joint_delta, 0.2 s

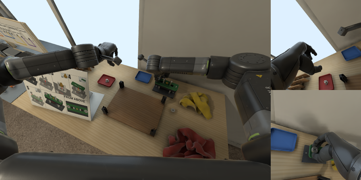R joints 83 23 -103 91 48 -90 118, 525 -128 97, 0 0 -100, 73 -68 0, 17, tips 11 31 124, 24 63 126, 7 64 125, -10 40 64, -21 39 58. L joints 82 50 -86 121 30 -65 71, 516 131 252, 35 -7 -93, -91 21 -36, 26, tips 15 -18 125, 15 -75 126, 6 -43 74, -10 -40 66, -21 -39 60. Torso joints 344. Base. Head 2 55. Camera 70 4 624, 56 2 -83, 4 -100 0

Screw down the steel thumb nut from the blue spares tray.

R470425552373568367660484t506513497i499493498m500493497r500500497l501501497 L499500500501499500500501t500500500m500500499r500500499l500500500 B500500500
